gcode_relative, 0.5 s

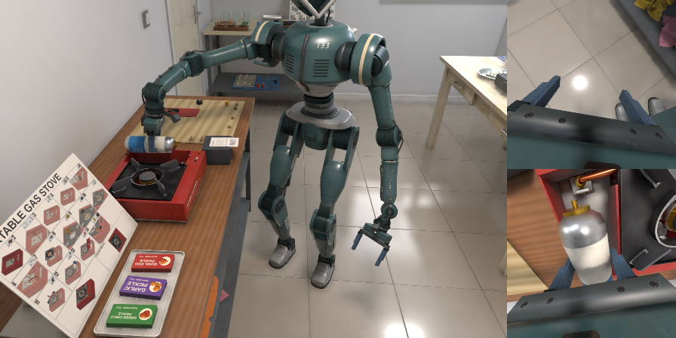R 575 -390 933, 5 -14 -99, 89 46 -2, 61. L 224 370 467, 51 -17 -84, -35 -94 -2, 110. Base. Camera 1447 608 1618, -71 -46 -53, -54 84 -1

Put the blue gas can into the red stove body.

T1 G91 G1 X8.0 Y3.0 Z-3.7 A-0.5 B-1.1 C-0.5 S51.1
